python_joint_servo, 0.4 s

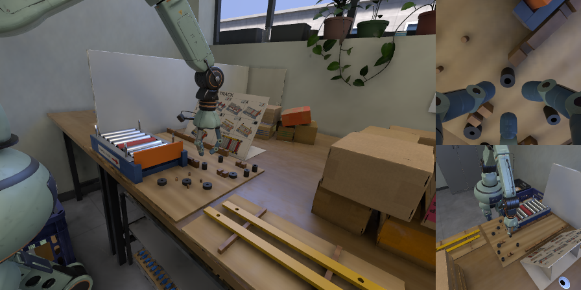R joints 10 41 96 2 37 -27, 502 -97 835, -1 0 -100, 97 25 -1, 31, tips 0 -23 147, 20 12 147, -20 12 147. Torso joints 278. Base. Camera 14 -581 1108, 71 62 -34, 67 -74 6
arm.servo_j([0.182, 0.710, 1.673, 0.041, 0.640, -0.464])
arm.gripper.move(0.031)
arm.move_thumb(0.000, -0.023, 0.147)
arm.move_index(0.020, 0.012, 0.147)
arm.move_middle(-0.020, 0.012, 0.147)
torso.move(0.278)
base.move(0.000, 0.000, 0.000)

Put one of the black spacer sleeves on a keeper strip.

arm.servo_j([0.182, 0.692, 1.651, 0.045, 0.663, -0.466])
arm.move_index(0.020, 0.011, 0.147)
torso.move(0.263)
